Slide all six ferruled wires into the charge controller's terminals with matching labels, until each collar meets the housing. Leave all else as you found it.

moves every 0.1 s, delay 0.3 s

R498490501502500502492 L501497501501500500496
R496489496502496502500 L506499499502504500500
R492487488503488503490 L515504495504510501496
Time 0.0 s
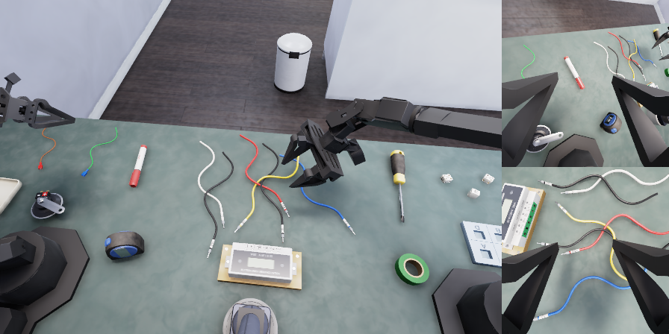C554 R522635343444582485482505598066 L406604358559572536575467443066

R490487480503481503500 L523508492506517502500
R490488478503476503495 L528511489507522503496
R492491478503475503500 L528512488508524503500
R493494479503474502495 L527512488507525503500
R494495480503474502500 L524510489507525504500
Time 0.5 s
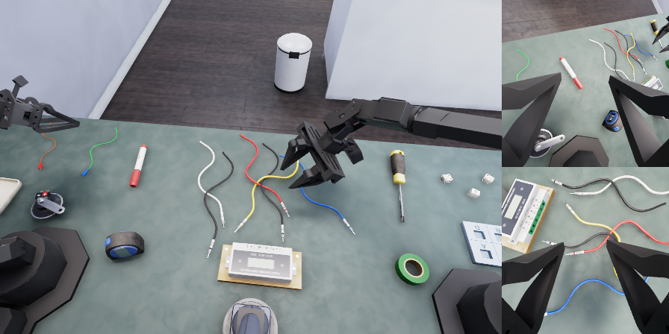C554 R521634339445581480470503595048 L410605357562571533569471433055

R494495481502474501495 L522508490507525504495
R494495482502474501500 L521508491507525505500
R495496483502474501495 L520508491507526504497
R495497483502473502500 L520507492508526504500
R496498484502473502492 L520507493508526504500
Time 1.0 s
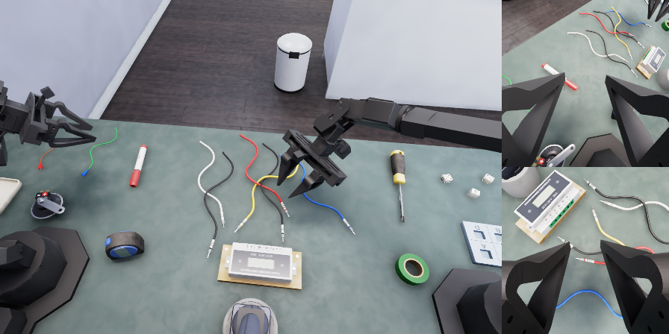C554 R520634331453581466442500581037 L419609352566572520547481413049

R496500485502474502500 L519506493508526504500
R496503486502474501500 L519505493508526503495
R496507489503474501500 L519504492508526501500
R496510491503474501500 L520504492508526499500
R497513493502474502500 L519504492508526499500
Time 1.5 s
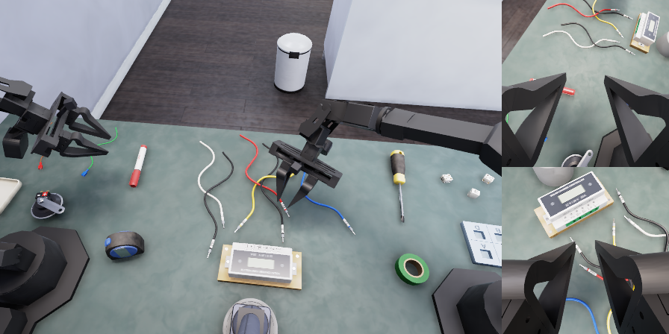C554 R519635324468582452415498553024 L426613348565576503512493401042

R498515495502474501500 L519505493507526499495
R498518497502476501500 L518505493507527499500
R498521499502479501500 L518505493507527499500
R498521500502484501500 L517504493507527498500
R499519500501491501500 L517504494507526498500
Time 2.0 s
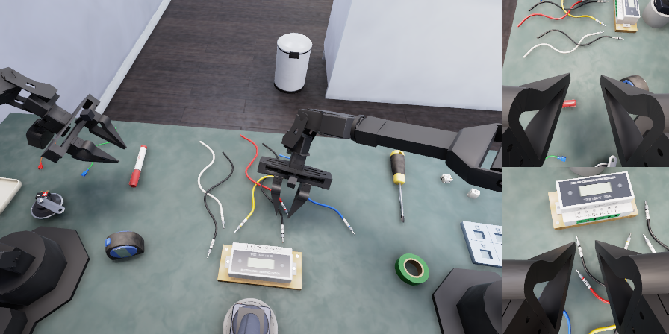C554 R519642321486583446402497521024 L433617344563576488477503403036

R498513500 L514503495506521498500
R498506501 L510501497504514499497
L506499500503507499497
L504497501
hold
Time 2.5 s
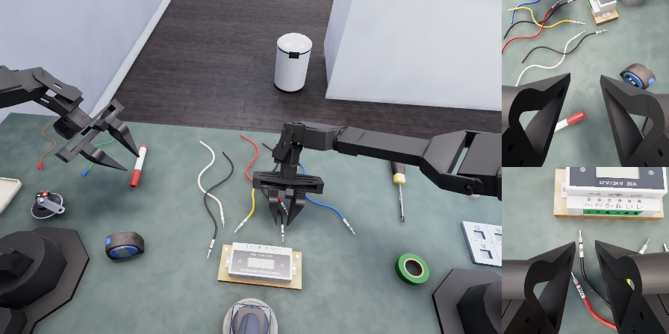C554 R519650320495583444400497505024 L438619342558577475448511415036

hold
R499499500501500501495 L503497502501502499500
R500504502500499499500 L506501500503508499500
R502510503499499498500 L511505497504515499496
R503517502499499497500 L515506495506522499500
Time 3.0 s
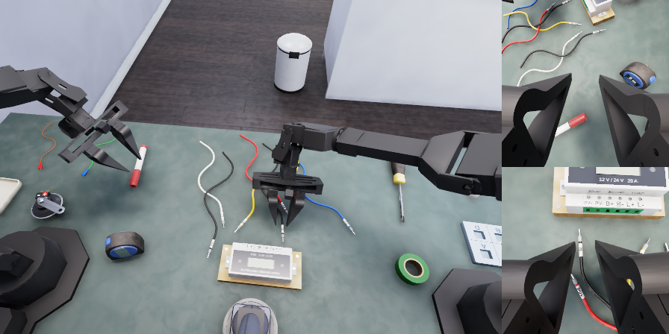C554 R519650320495583445400497505024 L439620341557577472444512418033

R503518502499499498496 L518506494506525498491
R501513503 L519506493506526497500
R499507503501500501485 L519506493505526496500
L519506493505526495500
R498500503 L518506493504525494500
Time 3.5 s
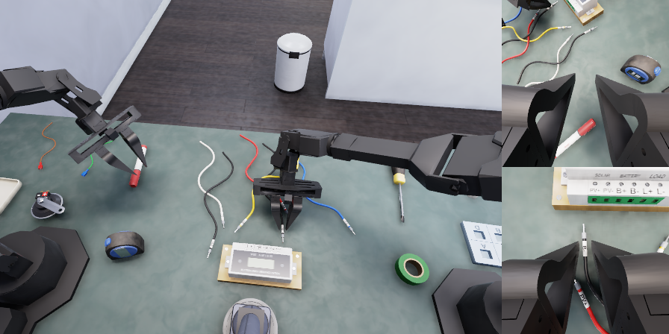C554 R521656320499582443400501504015 L443622339551578465427517434024

L514504495503519495500
hold
hold
hold
R495478505503501506500 L508499499502509498500
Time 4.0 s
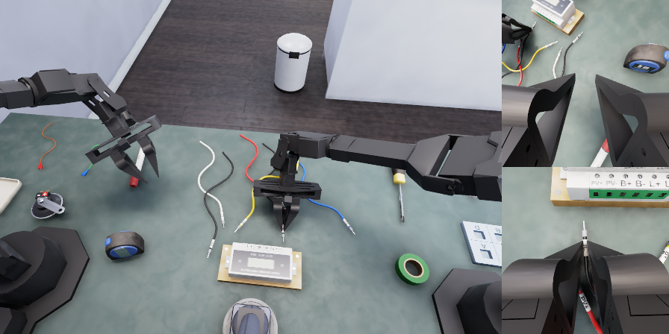C554 R521658320499582443400501504004 L449626336543578454412525460024

R492459507504501512500 L514502496503517496500
R484451510505502519500 L519505493503523494500
R477449513506503526500 L521507491503526494500
R472460514506504529500 L522508490504526494500
R471473514505504530500 L523509489504527494500
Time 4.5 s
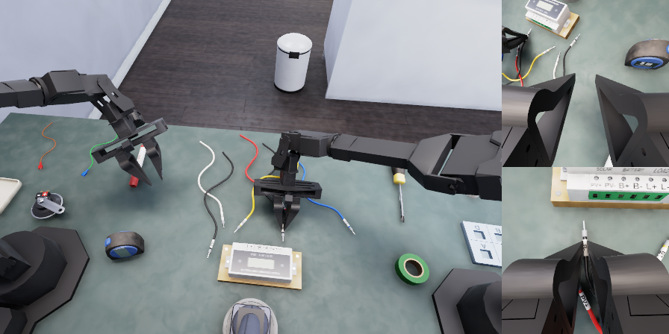C554 R521657320498582443400500504004 L450627335540578452409527468024

R470490512503504528500 L526510489504527494500
R471502509502504525500 L528512488504526494500
R476498500502503520500 L532512488503520494500
R483493490503502514500 L533512488503514495500
R490489486 L527508492
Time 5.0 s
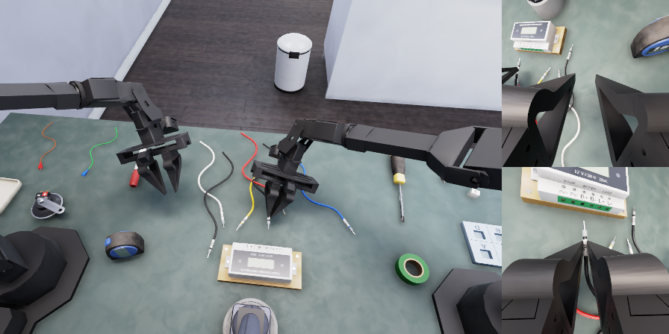C554 R511649324467578446407465506004 L458631331526578443406535505024

R493485485
hold
hold
L506497502
hold
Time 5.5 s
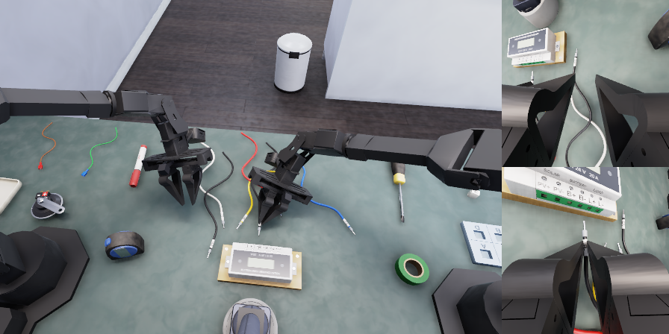C554 R507652321457573447411454508004 L467636327519578441410538520024

R495479501
R496480498
R496481495
R496482493
R496482492
R496482494
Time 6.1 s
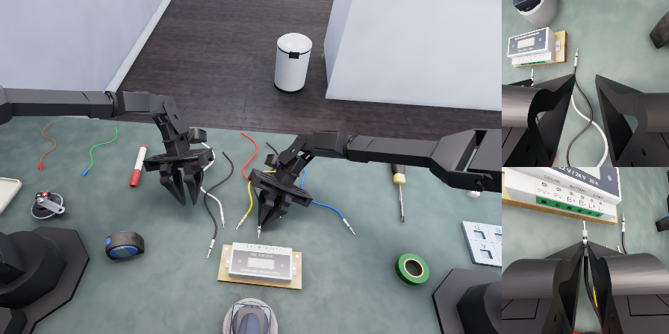C554 R507652320457573447412454508004 L467636327519578441410538520024

hold
hold
hold
R494480501
R494481500
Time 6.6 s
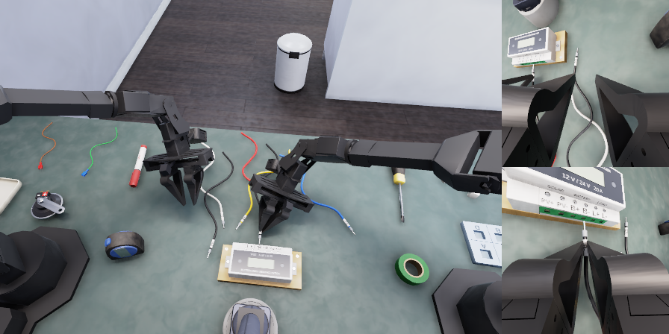C554 R507653317457573447412454508004 L467636327519578441410538520024

hold
R494481500
hold
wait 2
R495481500
R495481498
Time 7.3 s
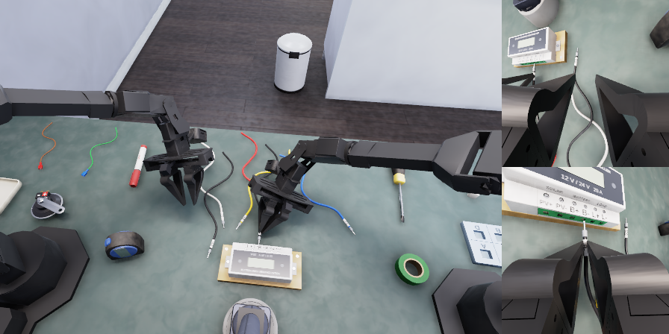C554 R507653316457573448412454508004 L467636327519578441410538520024

R495481496
R494480491
R493480488
R491480486
R491479488502499505500
R491480489
R491480492
